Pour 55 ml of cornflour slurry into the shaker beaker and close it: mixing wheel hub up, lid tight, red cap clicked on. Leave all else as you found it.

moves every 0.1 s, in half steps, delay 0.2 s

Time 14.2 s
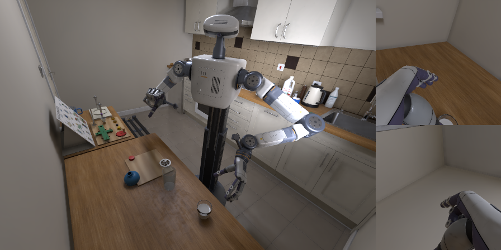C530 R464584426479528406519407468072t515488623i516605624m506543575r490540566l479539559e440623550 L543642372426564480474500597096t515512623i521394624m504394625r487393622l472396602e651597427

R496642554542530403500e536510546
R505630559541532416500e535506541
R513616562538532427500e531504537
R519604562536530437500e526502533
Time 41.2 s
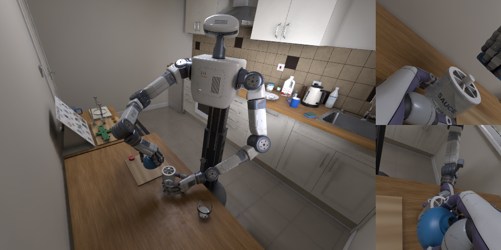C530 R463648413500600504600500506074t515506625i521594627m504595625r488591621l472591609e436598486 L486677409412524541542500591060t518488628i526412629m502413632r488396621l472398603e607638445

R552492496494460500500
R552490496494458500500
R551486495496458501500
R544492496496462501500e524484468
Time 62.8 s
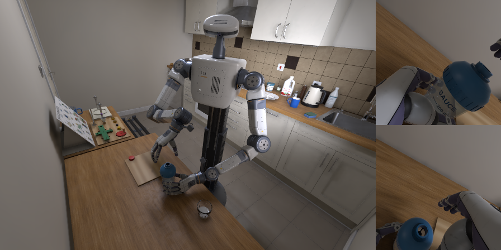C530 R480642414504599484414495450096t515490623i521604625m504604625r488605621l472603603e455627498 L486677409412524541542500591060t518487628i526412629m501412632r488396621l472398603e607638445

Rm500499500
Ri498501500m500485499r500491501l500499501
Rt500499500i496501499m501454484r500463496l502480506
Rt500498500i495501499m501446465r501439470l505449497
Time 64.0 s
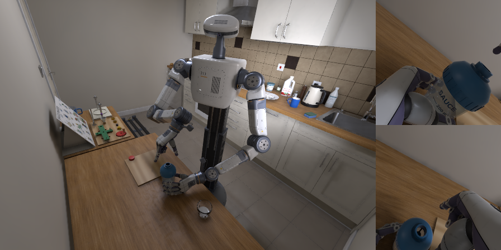C530 R480642414504599484414495450070t515488623i515601625m506544575r490540568l478539562e455627498 L486677409412524541542500591060t518487628i526412629m501412632r488396621l472398603e607638445

hold
hold
hold
hold
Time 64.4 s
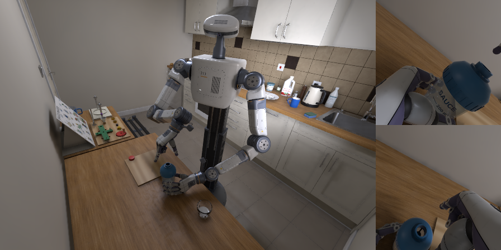C530 R480642414504599484414495450070t515488623i515601625m506544575r490540566l479539560e455627498 L486677409412524541542500591060t518487628i526412629m501412632r488396621l472398603e607638445

hold
hold
hold
hold
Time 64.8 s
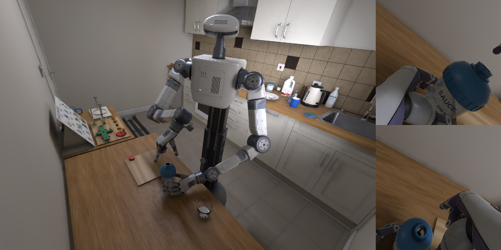C530 R480642414504599484414495450070t515488623i515601625m506544575r490540566l479539560e455627498 L486677409412524541542500591060t518487628i526412629m501412632r488396621l472398603e607638445

hold
hold
hold
hold
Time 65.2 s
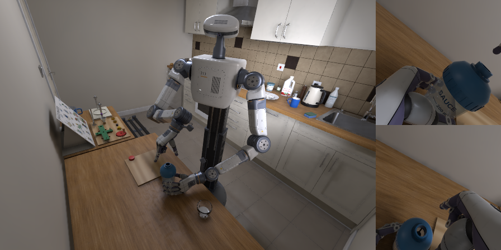C530 R480642414504599484414495450070t515488623i515601625m506544575r490540566l479539560e455627498 L486677409412524541542500591060t518487628i526412629m501412632r488396621l472398603e607638445

hold
hold
hold
hold
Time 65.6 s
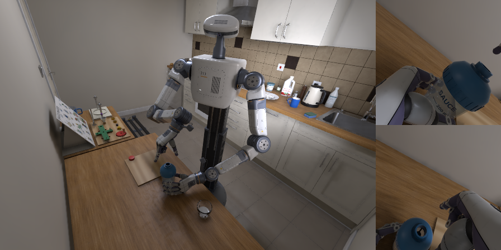C530 R480642414504599484414495450070t515488623i515601625m506544575r490540566l479539560e455627498 L486677409412524541542500591060t518487628i526412629m501412632r488396621l472398603e607638445

hold
hold
hold
hold
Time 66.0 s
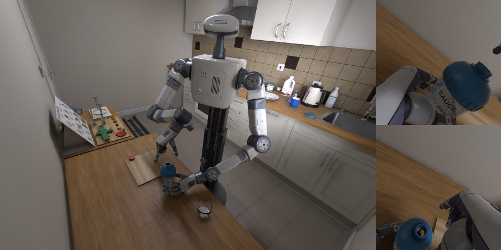C530 R480642414504599484414495450070t515488623i515601625m506544575r490540566l479539560e455627498 L486677409412524541542500591060t518487628i526412629m501412632r488396621l472398603e607638445

hold
hold
hold
hold
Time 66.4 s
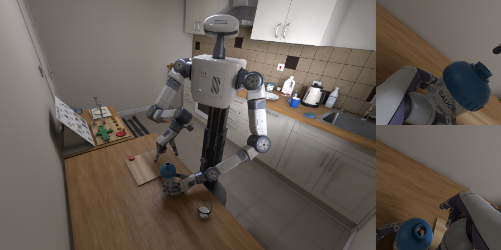C530 R480642414504599484414495450070t515488623i515601625m506544575r490540566l479539560e455627498 L486677409412524541542500591060t518487628i526412629m501412632r488396621l472398603e607638445

hold
hold
hold
hold
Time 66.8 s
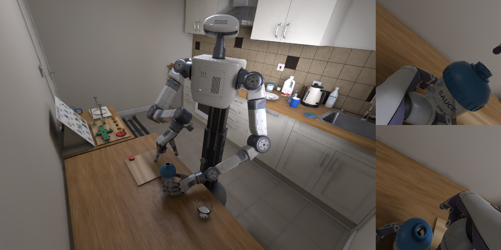C530 R480642414504599484414495450070t515488623i515601625m506544575r490540566l479539560e455627498 L486677409412524541542500591060t518487628i526412629m501412632r488396621l472398603e607638445

hold
hold
hold
hold
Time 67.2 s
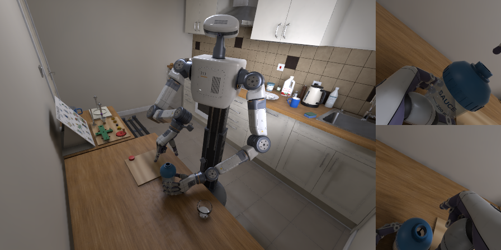C530 R480642414504599484414495450070t515488623i515601625m506544575r490540566l479539560e455627498 L486677409412524541542500591060t518487628i526412629m501412632r488396621l472398603e607638445

hold
hold
hold
hold
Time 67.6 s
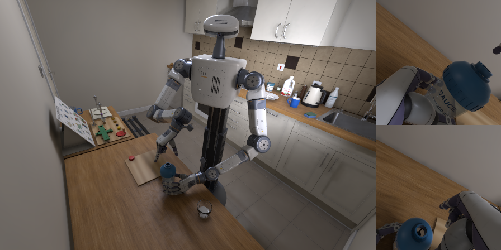C530 R480642414504599484414495450070t515488623i515601625m506544575r490540566l479539560e455627498 L486677409412524541542500591060t518487628i526412629m501412632r488396621l472398603e607638445

hold
hold
hold
hold
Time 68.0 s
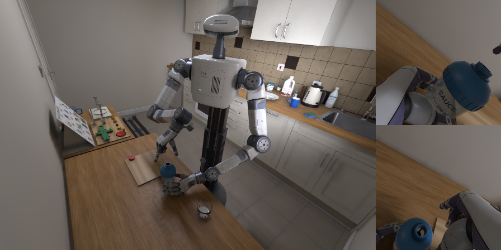C530 R480642414504599484414495450070t515488623i515601625m506544575r490540566l479539560e455627498 L486677409412524541542500591060t518487628i526412629m501412632r488396621l472398603e607638445

hold
hold
hold
hold
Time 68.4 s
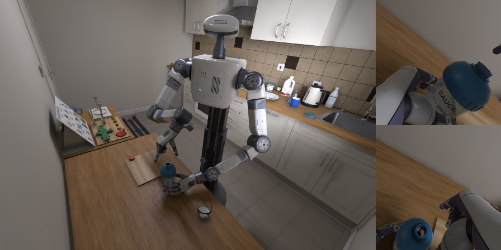C530 R480642414504599484414495450070t515488623i515601625m506544575r490540566l479539560e455627498 L486677409412524541542500591060t518487628i526412629m501412632r488396621l472398603e607638445

hold
hold
hold
hold
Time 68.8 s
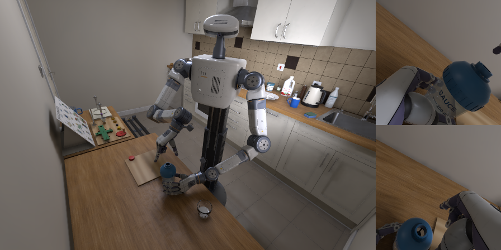C530 R480642414504599484414495450070t515488623i515601625m506544575r490540566l479539560e455627498 L486677409412524541542500591060t518487628i526412629m501412632r488396621l472398603e607638445

hold
hold
hold
hold
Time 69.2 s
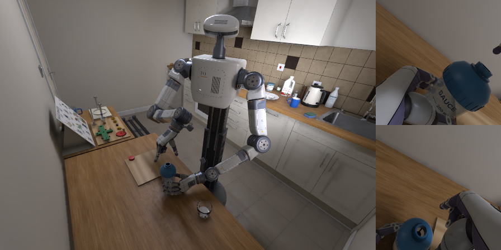C530 R480642414504599484414495450070t515488623i515601625m506544575r490540566l479539560e455627498 L486677409412524541542500591060t518487628i526412629m501412632r488396621l472398603e607638445

hold
R480510517496506499500t500515501i500490500
R456522535493514498500t500516501i500489500
R433534554490520496500t500515501
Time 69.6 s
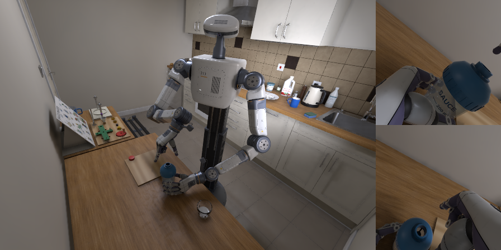C530 R480642414504599484414495450070t515488623i515601625m506544575r490540566l479539560e455627498 L486677409412524541542500591060t518487628i526412629m501412632r488396621l472398603e607638445

R421540565489522494500t500512500i500490500e461510597
R414542570487522496500t500506500i500494500m500500499e458504606
R414542570487524496500t501522499i501478499m500500497r500500498l500501498e463498606
R416544568487524496500t500505500i500496500m500500499r499500500l500500499e470494604
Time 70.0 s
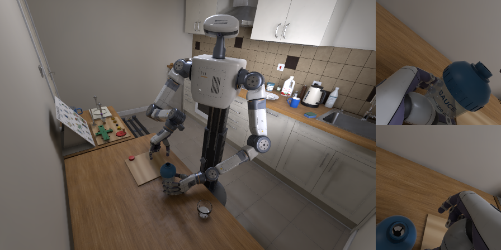C530 R469648423504597477408495461046t515505624i516589625m506544575r490540566l479539560e450629512 L486677409412524541542500591060t518487628i526412629m501412632r488396621l472398603e607638445

R417542567487524496500t500509499i500491499r500500499e473488601
R416542568487524496500t499494500i499506500m500500502r500500501l500500501e476482599
R416542571487524496500m500500501e479476596
R417544570487524496500e482472590
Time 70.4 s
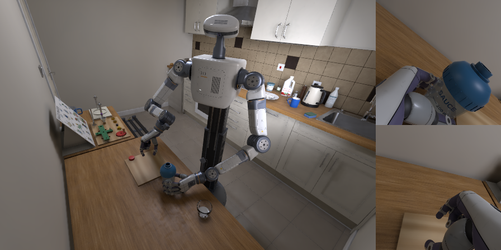C530 R452657436502595468403495477028t515517624i516577625m506544573r490540565l479539559e443628533 L486677409412524541542500591060t518487628i526412629m501412632r488396621l472398603e607638445

R414544570489524494500t500498500e485468585
R416544568489524494500e486464578
R417542567487524496500e489464569
R430536557489520497500
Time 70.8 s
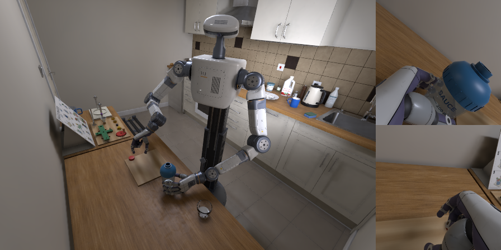C530 R436665450500592460400497493034t515513624i515580625m506544574r490540566l478539560e440623551 L486677409412524541542500591060t517487628i526412629m501412632r488396621l472398603e607638445

R447526543492516497500
R471514525
hold
hold
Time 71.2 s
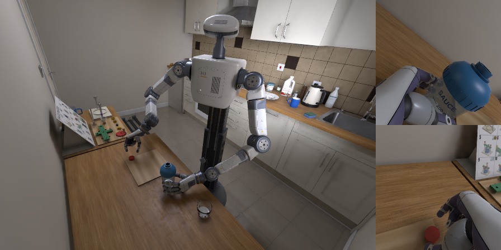C530 R421672461497588453400500507034t515513624i515580625m506544574r490540566l478539560e438617563 L486677409412524541542500591060t517487628i526412629m501412632r488396621l472398603e607638445

hold
R499518496
R499536493
R500546492
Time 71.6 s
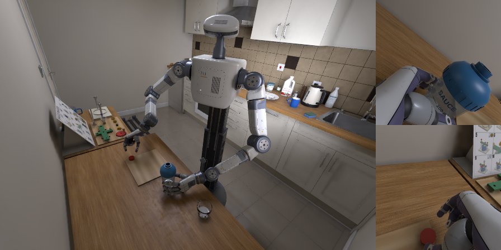C530 R420673462496588453400500509034t515513624i515580625m506544574r490540566l478539560e438616564 L486677409412524541542500591060t518487628i526412629m501412632r488396621l472398603e607638445

R500544489
R499540490e510516485
R500532492
R499520496
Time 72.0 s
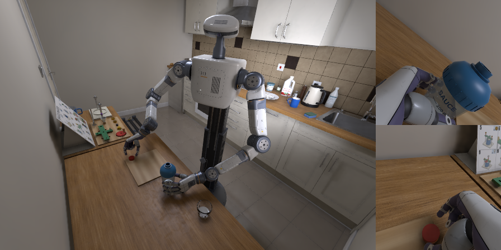C530 R420679461496588453400500508034t515513624i515580625m506544574r490540566l478539560e441620562 L486677409412524541542500591060t518487628i526412629m501412632r488396621l472398603e607638445

hold
hold
hold
hold
